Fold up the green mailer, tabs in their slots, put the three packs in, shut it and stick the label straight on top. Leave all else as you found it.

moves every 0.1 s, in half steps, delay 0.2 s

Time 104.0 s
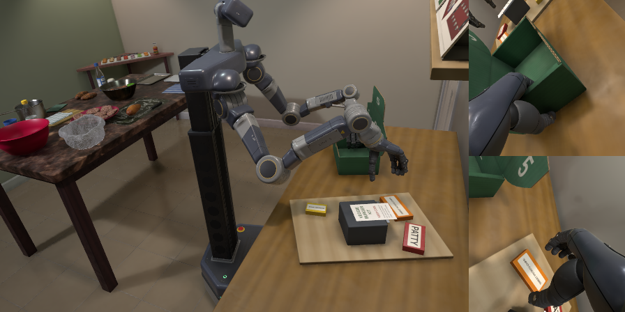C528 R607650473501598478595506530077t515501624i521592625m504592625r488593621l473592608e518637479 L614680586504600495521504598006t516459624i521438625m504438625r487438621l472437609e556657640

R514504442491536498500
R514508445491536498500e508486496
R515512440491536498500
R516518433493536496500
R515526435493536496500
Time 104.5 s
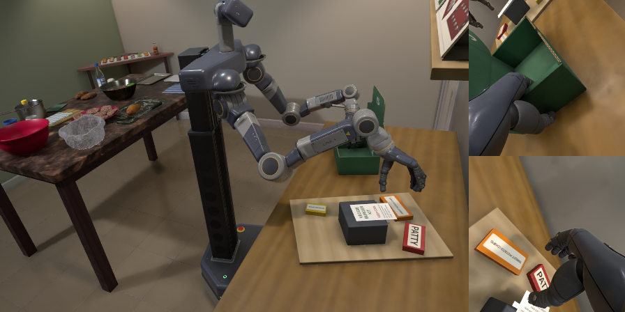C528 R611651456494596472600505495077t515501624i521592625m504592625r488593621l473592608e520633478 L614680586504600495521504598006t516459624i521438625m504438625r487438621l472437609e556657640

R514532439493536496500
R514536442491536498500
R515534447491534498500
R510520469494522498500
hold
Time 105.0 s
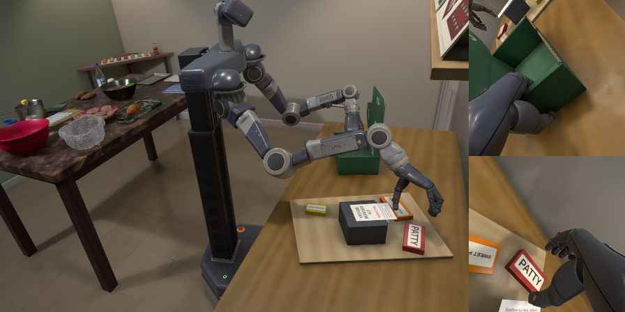C528 R615660437485594470591501459077t515501624i521592625m504592625r488593621l473592608e526631480 L614680586504600495521504598006t516459624i521438625m504438625r487438621l472437609e556657640

R499498502
hold
R499506502501500498500
R500536500509502495500
R500568497518504491500
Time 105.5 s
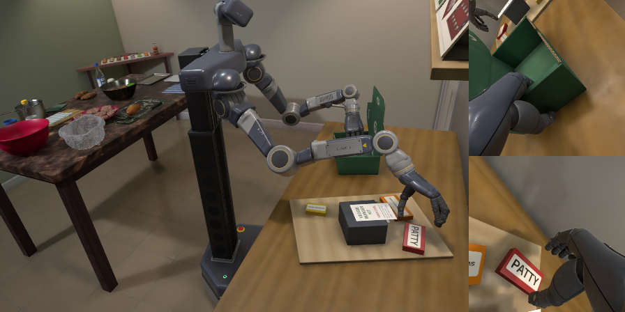C528 R616662435485594469590500456077t515501624i521592625m504592625r488593621l473592608e526631481 L614680586504600495521504598006t516459624i521438625m504438625r487438621l472437609e556657640

R498572499516504493500
R500552500509502495500
R500528503
hold
hold
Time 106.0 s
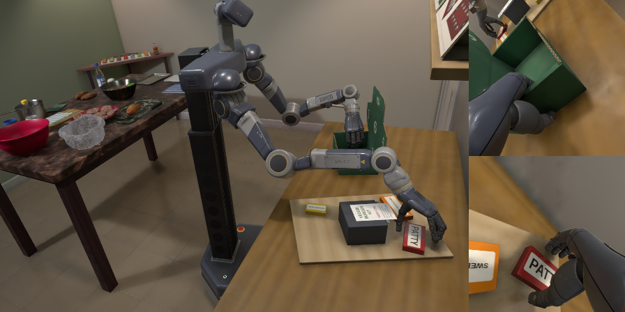C528 R616676435489597480588500453077t515501624i521592625m504592625r488593621l473592608e525635483 L614680586504600495521504598006t516459624i521438625m504438625r487438621l472437609e556657640

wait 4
R500498503
hold
hold
hold
Rt500505500i500493500m500495500r500495500l499494501
Rl499494501
Ri500494500m500495500r500495500l500496500
Rt500504500i500494500m500495500r500495500l500501499
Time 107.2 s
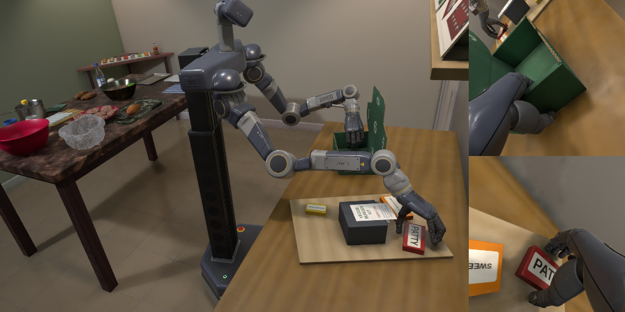C528 R616676435489597480588500453067t515505624i521586625m504588625r488589621l473584611e525635483 L614680586504600495521504598006t516459624i521438625m504438625r487438621l472437609e556657640

Rt500504500i500494500m500495500r500495500l499503498 Lt501496498m500501500
Rt500504500i500495500m500495500r500495500l499503498
Rt500504500i500495500m500495500r500495500l499503498
Rt500505500i500495500m500495500r500495500l499503498
Rt500505500i500495500m500495500r500495500l499508498
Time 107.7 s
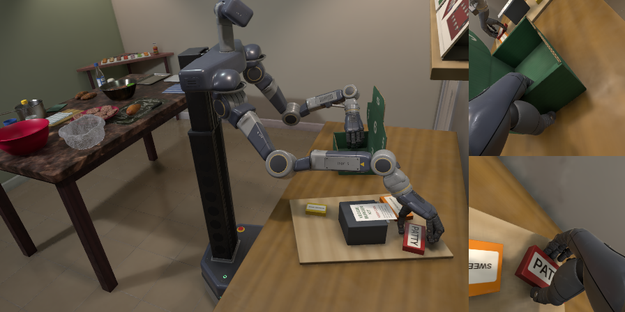C528 R616676435489597480588500453056t515509624i521579625m504582625r488583621l474583611e525635483 L614680586504600495521504598006t516459623i521438625m504438625r487438621l472437609e556657640

Rt499500500i500499500m500495500r500495500
Rt500499500i500501500m500495500r500495500
Rt500501500i501500500m500501500r500494500
Rt501508500i500497500m500501500
Rt501514499i500494500m500500499r500499500
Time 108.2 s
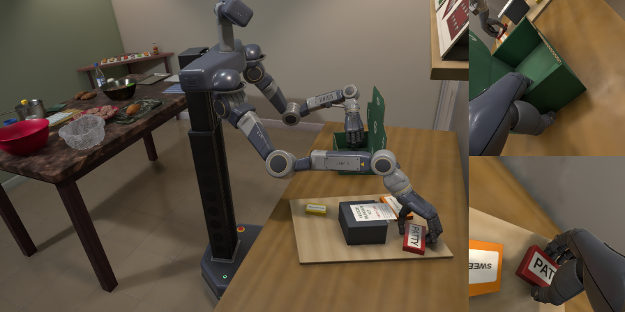C528 R616676435490597480588500453053t515509624i521578625m504576625r488575622l473590609e525635483 L614680586504600495521504598006t517459623i521438625m504438625r487438621l472437609e556657640

Rt500515498i500493499m500497499r500498500
hold
R499488502i500492499m500496500r500497499
R499470502e500486490
R499442502
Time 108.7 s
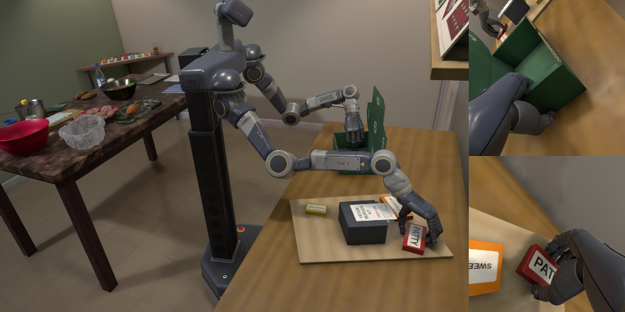C528 R616676435489597480588500453049t516513624i521577625m504577625r487576622l473590609e525635483 L614680585504600495521504598006t517459623i521438625m504438625r487438621l472437609e556657640

R500416503500498500500t500514499
R498410509
R495426519500496500500
R491450536500496500500
R486470555500494500500
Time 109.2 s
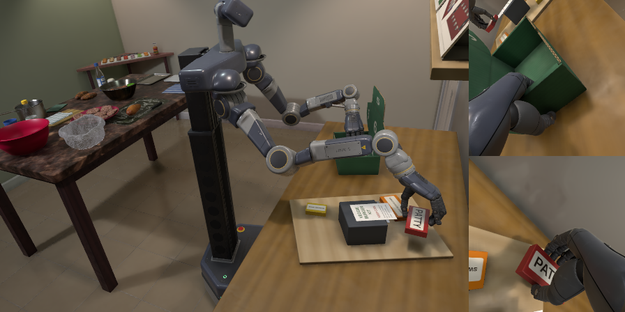C528 R616656438490597480590500455049t516512624i521576625m504576625r487575621l473591609e526629479 L614680585504600495521504598006t517459623i521438625m504438625r487438621l472437609e556657640

R482486573500494500500
R477494588500492500500e481530508
R474498598500492500500e481532510
R473498602502494501500e487532515
R473498605502494501500e492530519
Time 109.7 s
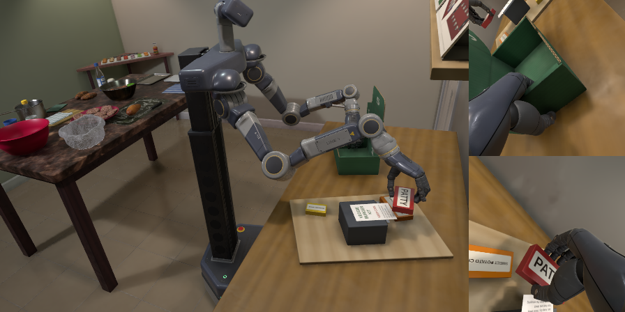C528 R610653460492597479592499461049t516512624i521576625m504576625r487575621l473591609e521637481 L614680585504600495521504598006t517459623i521438625m504438625r487438621l472437609e556657640

R474500608500492500500e496526520
R472500607499492502500t499514499
R472500607500492503500
R475500606502494501500
R478500606502494501500
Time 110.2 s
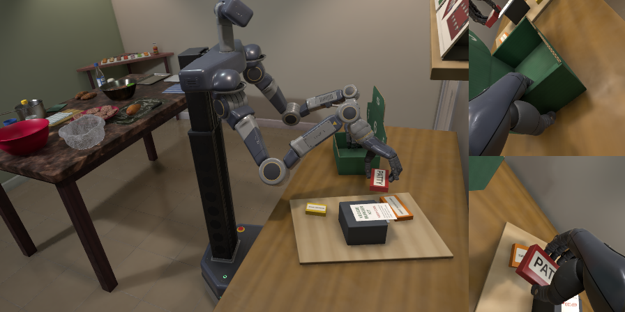C528 R604653485493597478594499467049t516512625i521576625m504576625r487575621l473591609e519645487 L614680586504600495521504598006t517459623i521438625m504438625r487438621l472437609e556657640

R482500604502492501500
R488500604500492500500e527502524
R495498604500492500500e535494526
R505498605499494502500e544490531
R512498605500494500500e551488539
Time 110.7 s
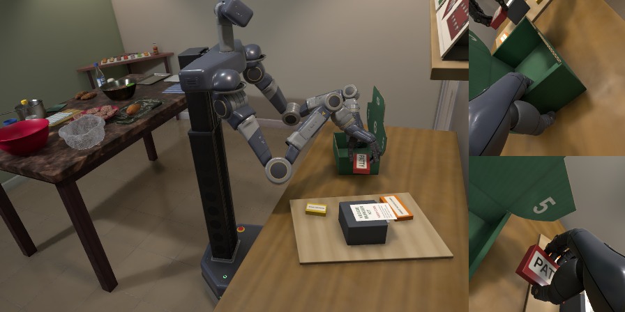C528 R600653516495597478597499474049t515512625i521576625m504576625r487575621l473591609e525647494 L614680586504600495521504598006t517459623i521438625m504438625r487438621l472437609e556657640

R518500605502492501500e551486542
R520500605502492501500e552482547
R520498605500492500500e551480552
R520498605500492500500e548480555
R522500603500494500500e544478560
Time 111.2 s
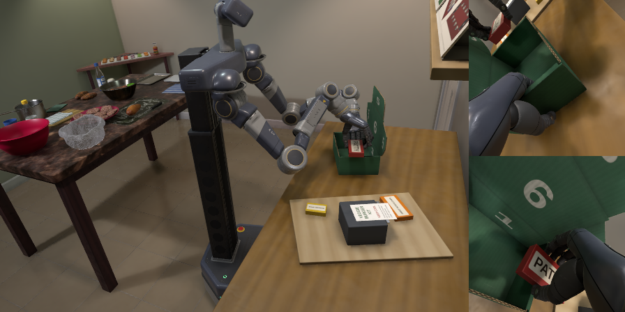C528 R605653542496597478598500480049t515512625i521576625m504576625r487575621l473591609e539643506 L614680586504600495521504598006t517459623i521438625m504438625r487438621l472437609e556657640

R515500580501494498500e533480548
R505498538e513492521
R499498507
L497510500
hold
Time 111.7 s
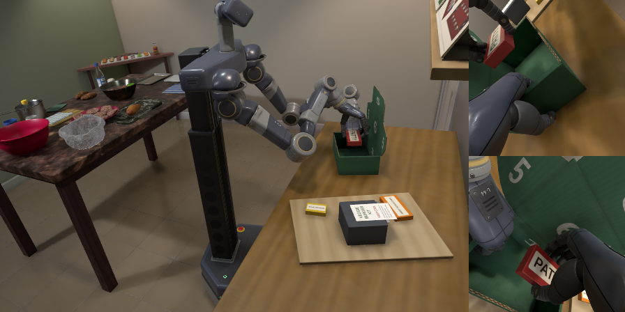C528 R608653558497597478599500484049t515512625i521576625m504576625r487575621l473591609e546639516 L614680586504600495521504598006t517459623i521438625m504438625r487438621l472437609e556657640

hold
hold
R500500497
hold
hold
hold
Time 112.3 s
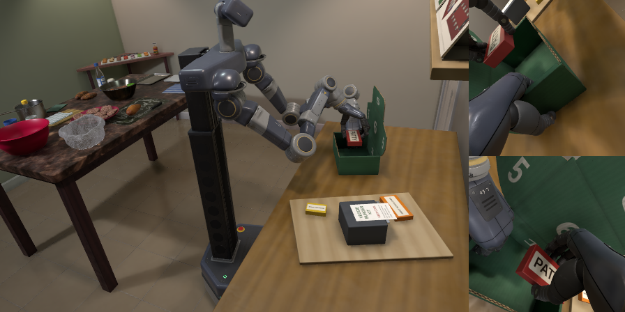C528 R608653558497598478599500484049t515512625i521576625m504576625r487575621l473591609e545639515 L614680586504600495521504598006t517459623i521438625m504438625r487438621l472437609e556657640

R511516499500498500500
R521536496500494500500
R515560497
R504576498
R498582499
R498578499e473528496
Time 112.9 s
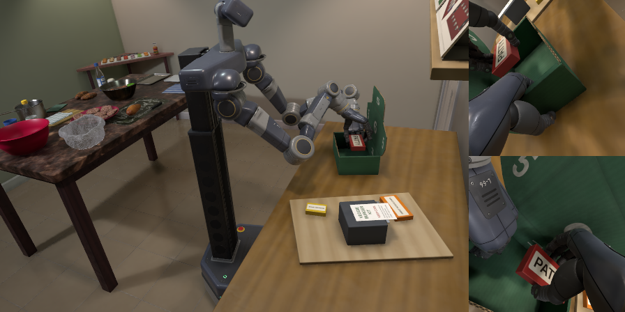C528 R611663557497598478599500487049t515512625i521576625m504576625r487575621l473591609e541644515 L614680586504600495521504598006t517459623i521438625m504438625r487438621l472437609e556657640

R499562502
R500540500 Lt500497500
R498518499
hold
R497504500
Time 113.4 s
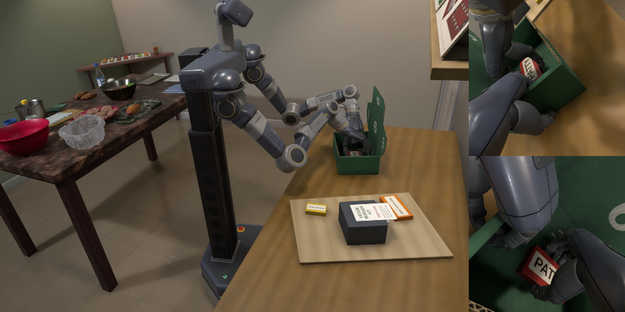C528 R611679557498598478599499487049t515512625i521576625m504576625r487575621l473591609e536649515 L614680586504600495521504598006t516459624i521438625m504438625r487438621l472437609e556657640

hold
Rt499510499i499494499r501498500
Rt500503500i500498500m500499500r500499500
R498502499t500499500i500501500m500501500r500501500l500501500
Rt500498500i501502500m500502500r500502500l500502499
R498494499t500497500i500504500m500504500r500504500l500504499
R497458497t500496500i500504500m500505500r500505500l500505498
R498418496t500489500i500513500m500513500r500514500l499510496
R498400496t500486500i500517500m500517500r500517500l500510495
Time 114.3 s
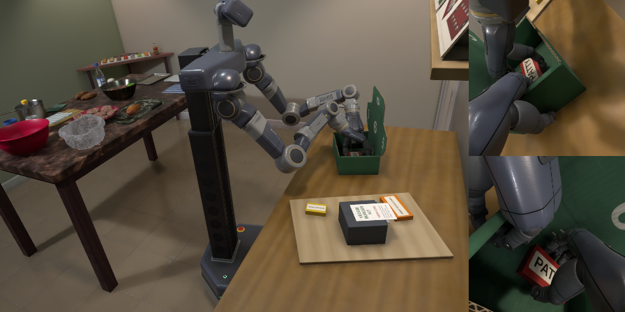C528 R611678557497598478599500487055t515509625i521579625m504579625r487578621l473592608e537649514 L614680586504600495521504598006t516459624i521438625m504438625r487438621l472437609e556657640

R495402493t500490500r500515500l499508496e537456496
R486416491m500509500l500502499e528462492
R476436485l500498501
R470462470502498501500m500501500l500496502
R469480449t500501500l500496502
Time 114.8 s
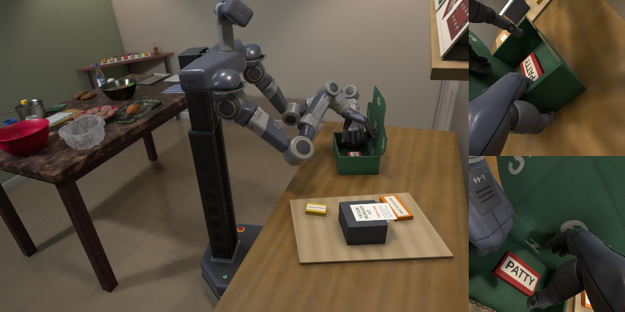C528 R608652555498598478599499487087t515496625i521597626m504598626r487598622l472602604e544640513 L614680586504600495521504598006t516459624i521438625m504438625r487438621l472437609e556657640

R473492426504496501500
R475498410507494501500
R477500401507494501500e440524443
R477500401506494499500e439520448
R480502404506494499500e440518456
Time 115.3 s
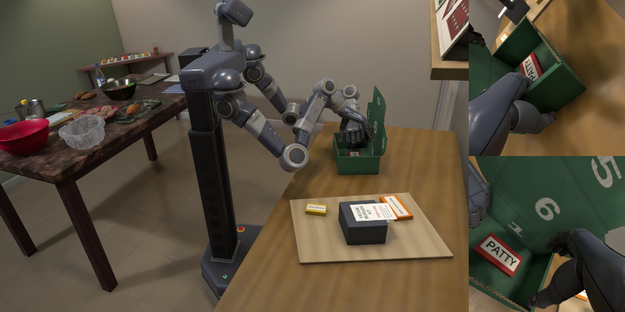C528 R601650534498598483600500491086t515497625i521597625m504598626r487598622l472598606e533645500 L614680586504600495521504598006t516459624i521438625m504438625r487438621l472437609e556657640

R488502405507494501500e444516464
R496506407507496501500e452510471 Lt501496499m500502500
R504510407507496501500
R515514409507494501500
R524518411506494499500
